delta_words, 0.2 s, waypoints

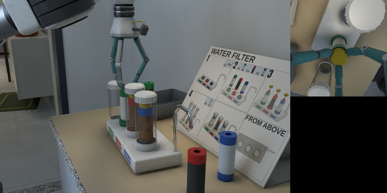R -61 241 920, 0 100 0, -97 0 -25, 31, tips 0 -21 199, 20 12 199, -19 11 199. Base. Camera 409, 0 29 96, 100 1 0

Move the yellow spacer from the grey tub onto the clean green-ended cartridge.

R up 12 tipaway 0 open 3t500498500i501501500m498501500 B500501500
